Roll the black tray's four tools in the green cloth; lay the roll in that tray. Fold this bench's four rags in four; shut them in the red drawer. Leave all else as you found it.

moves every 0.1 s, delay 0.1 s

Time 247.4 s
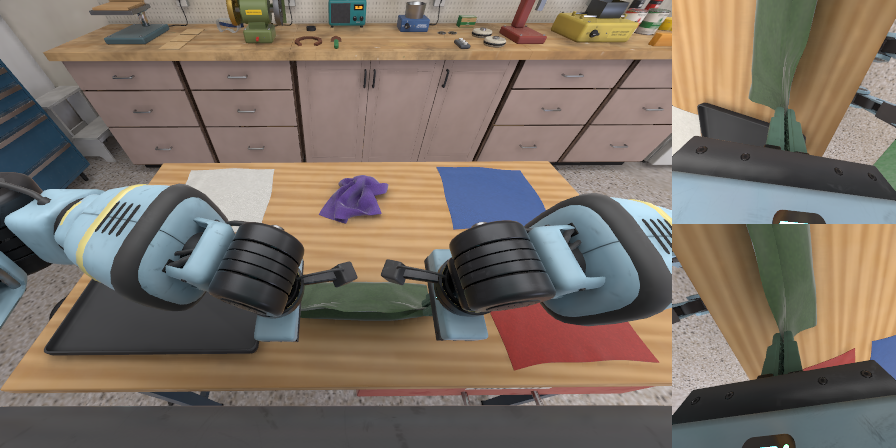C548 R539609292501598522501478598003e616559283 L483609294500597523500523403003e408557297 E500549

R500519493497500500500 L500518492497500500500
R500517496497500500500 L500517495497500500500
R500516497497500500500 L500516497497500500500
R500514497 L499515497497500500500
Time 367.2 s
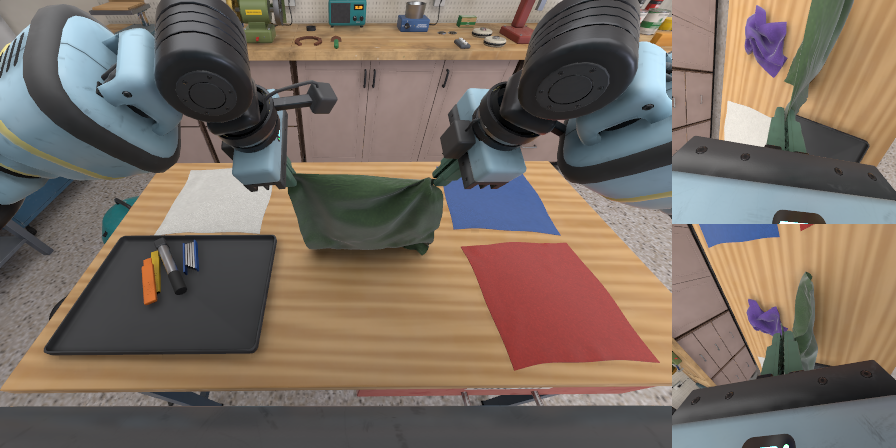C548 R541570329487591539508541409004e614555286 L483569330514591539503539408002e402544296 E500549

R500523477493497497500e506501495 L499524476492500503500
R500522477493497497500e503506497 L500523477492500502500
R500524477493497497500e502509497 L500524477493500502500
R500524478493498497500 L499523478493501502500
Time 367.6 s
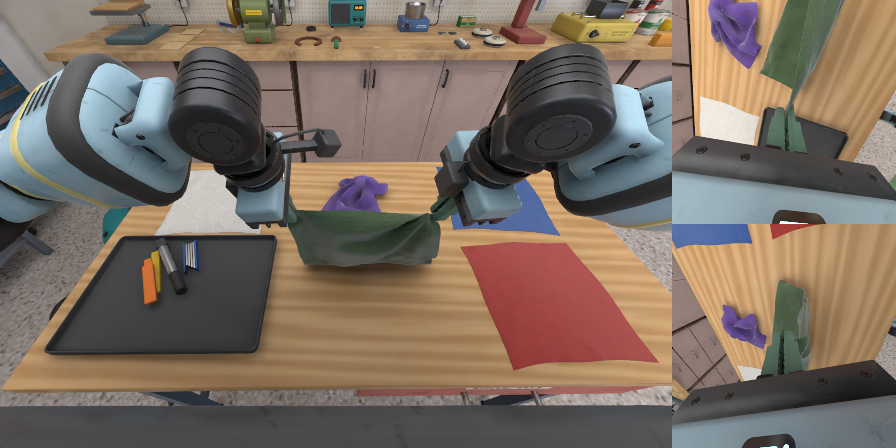C548 R541581317490595528514529405004e616556283 L482581318511595528502528404002e402549295 E500549

R500523478493498497500 L500522477493501502500
R500523477493498497500 L500523477493500502500
R500523477493497497500 L500523476493500503500
R500523477493497497500 L500523476493500503500
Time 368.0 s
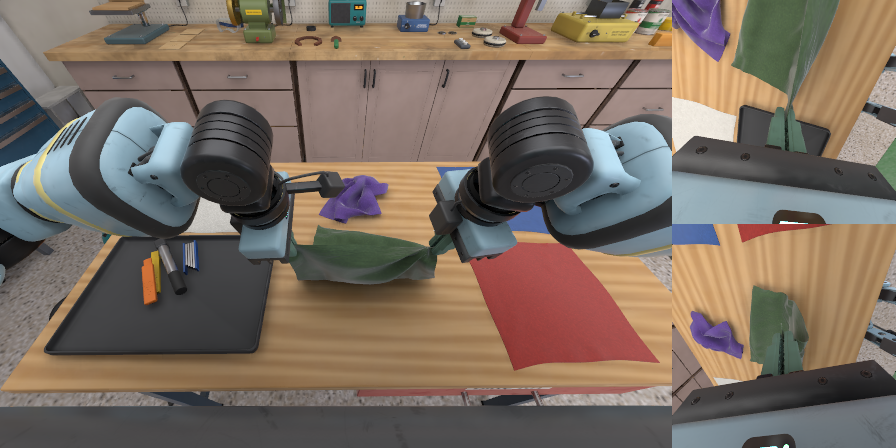C548 R541589309493598519518520404004e617561282 L482589310508598520501520402002e403554295 E500549

R499524476493498497500 L500523476493500502500
R499524476493498497500 L500523476493500502500
R499524476493498497500 L500524476492500502500
R500524476493498497500 L500524476493500503500
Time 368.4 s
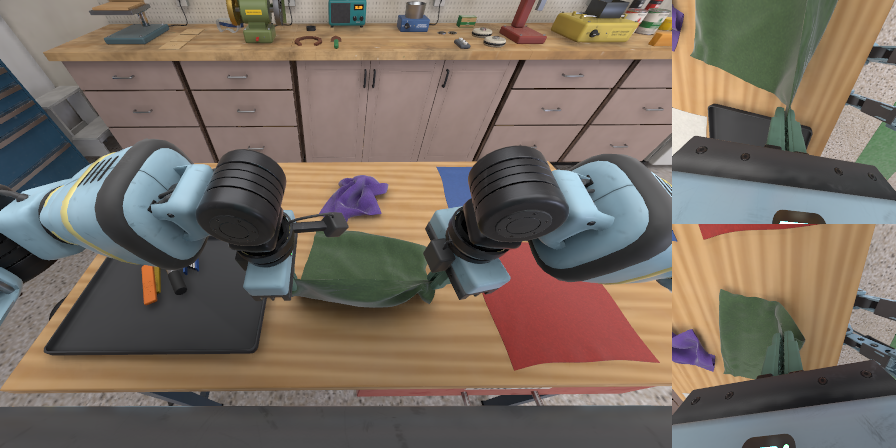C548 R541600298497600509522509403004e616567281 L482599300504599509500509400002e404560295 E500549

R500523477494498497500 L500522477494500502500e503511499
R500521478496498498500e500509496 L500521478495500502500e502510498
R500521479497499499500 L499521479496500501500
R500520481498499499500 L500520480498500501500
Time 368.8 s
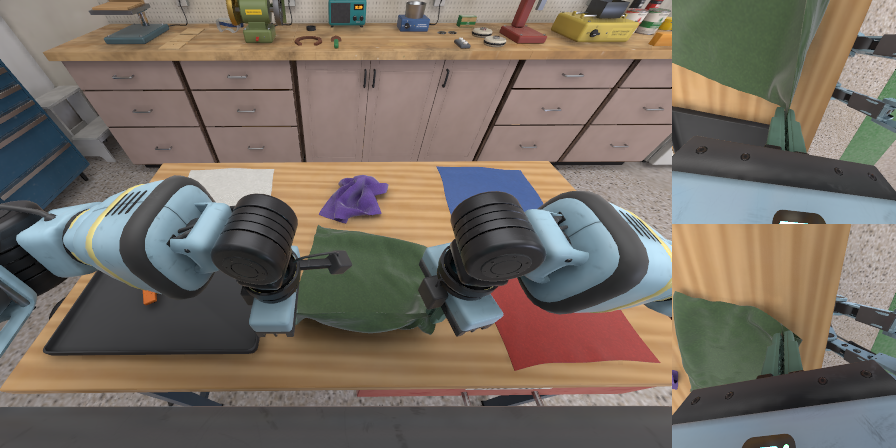C548 R541609289500600502525501403004e616571279 L482609290501600501500501400002e405566294 E500549

R500521482 L500520481
R500520482 L500519482
R500519483500499500500 L500518483
R500516486 L500515486
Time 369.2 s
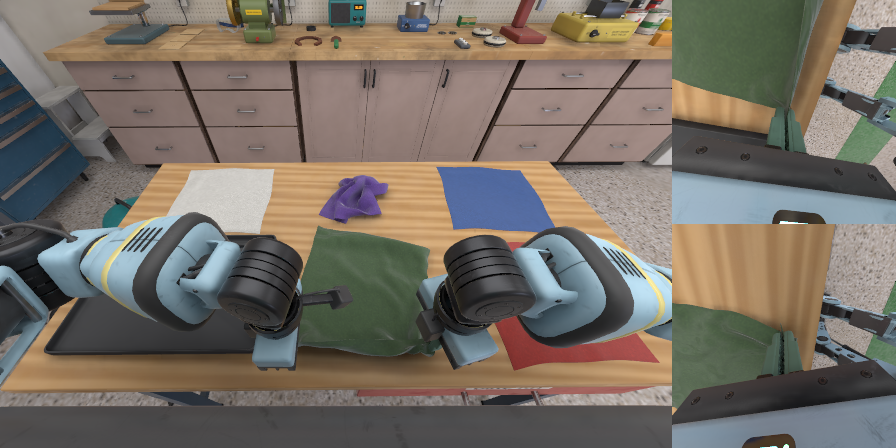C548 R541618281501600500526500403004e617577276 L482618282500600500500500400002e406572292 E500549

R500511490 L500511490
R500506495 L500506495
L500502498
hold
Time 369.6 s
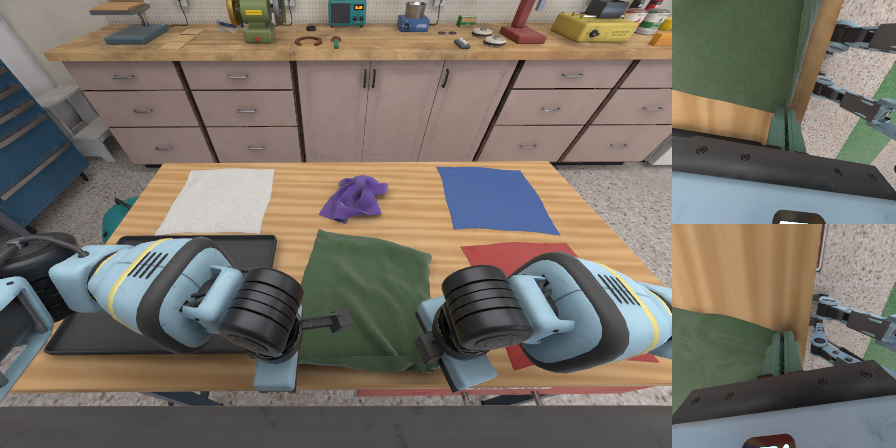C548 R541622277501600500526500404004e617579274 L482622278500600500500500400002e406574291 E500549

hold
R500500500500500500522 L500500500500500501524
hold
hold
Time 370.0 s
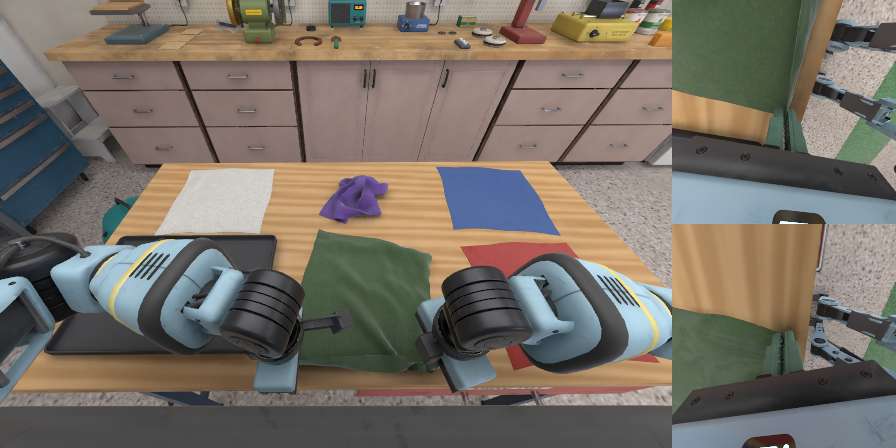C548 R541622277501600500526500404025e617579274 L482622278499600500500500400025e407574292 E500549

hold
hold
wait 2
R500493502 L500493501
R500486505 L500486502
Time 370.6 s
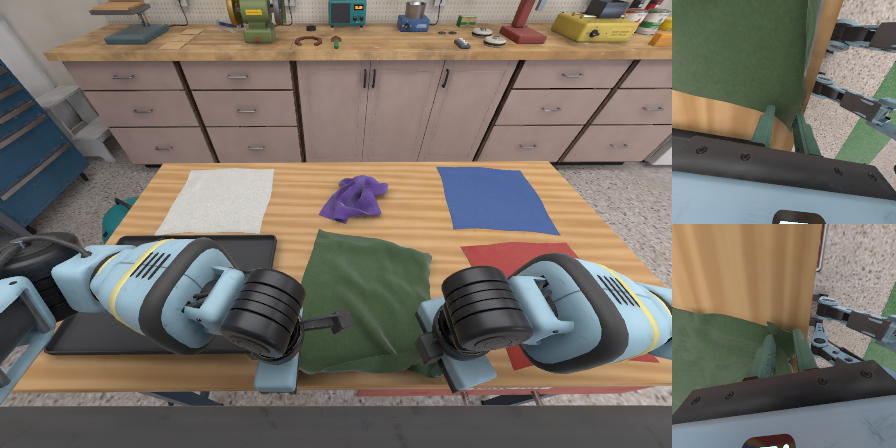C548 R541621277501600500526500404026e617578274 L482621278499600500500500400026e407573292 E500549

R500481507 L500481503
R500479508 L499480503
R500481508 L499482503
R500485507500499500500e500489506 L500485502
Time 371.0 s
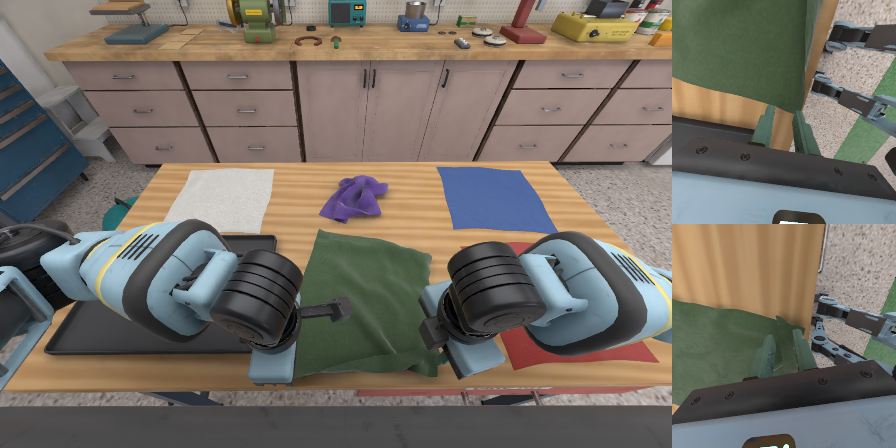C548 R541612281501600500527500404026e616574277 L482612280500600500500500400026e407569294 E500549

R501488506500497500500e501490505 L499487503500499500500
R502490505500495500500e502490503 L498489503500498500503
R503490506500493500500e504486503 L496490504500497500500e495488501
R503490506500491500500e506481503 L495490504500496500500e493484501
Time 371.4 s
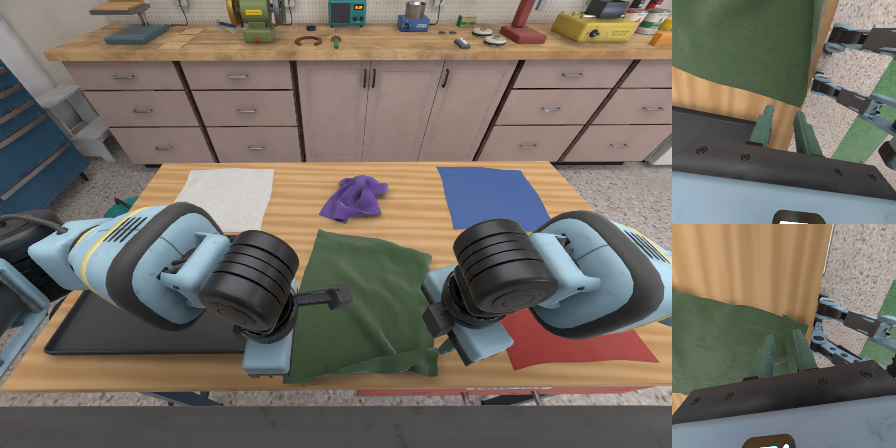C548 R542608283501600500533500406026e617569279 L481608281500600500503500400029e406565294 E500549

R504491505500489500500e506484501 L494491504499495500500e493488500
R505492506500488500503 L494491504499495500505
R506492505499486500500 L493491504500494500500
R507492505499484500500 L492491505501494500503
